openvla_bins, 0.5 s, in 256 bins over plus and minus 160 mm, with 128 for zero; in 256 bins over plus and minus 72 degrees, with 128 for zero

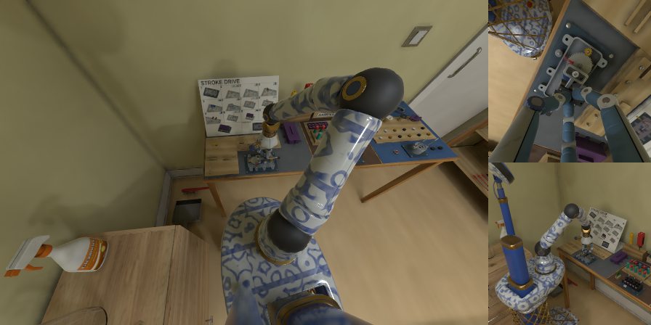R 104 -45 812, -1 53 85, -11 -84 53, 6, tips 0 -6 145, 13 6 147, -12 5 147. Base. Head -14 57. Camera 727, 0 -54 -84

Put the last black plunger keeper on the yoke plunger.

154 143 126 128 129 129 0 128 128 128 128 128 128 128 128 128 128 128 128 128 128
